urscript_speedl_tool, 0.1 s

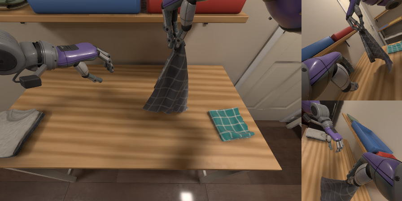R 59 158 317, 0 100 0, -77 0 64, 0, tips 13 39 125, 22 49 125, 5 51 126, -12 47 122. L -153 265 322, 28 93 26, -68 38 -63, 33, tips 15 -23 125, 21 -71 125, 4 -71 125, -13 -71 121. Base. Head 0 52. Camera 1318, 0 78 62, 100 0 0

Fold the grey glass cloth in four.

speedl(in_tool([-0.043, 0.029, -0.110, -0.03, -0.02, 0.26]), a=5) # right
rq_move(255) # right
set_thumb([0.000, 0.000, 0.000]) # right
set_index([0.000, 0.000, 0.000]) # right
set_middle([0.000, 0.000, 0.000]) # right
set_ring([0.000, 0.000, 0.000]) # right
speedl(in_tool([-0.009, 0.001, -0.023, 0.10, 0.00, 0.03]), a=5) # left
rq_move(166) # left
set_thumb([0.000, 0.000, 0.000]) # left
set_index([0.000, 0.000, 0.000]) # left
set_middle([0.000, 0.000, 0.000]) # left
set_ring([0.000, 0.000, 0.000]) # left
set_base([0.000, 0.000, 0.00])
set_head([0.00, 0.00])
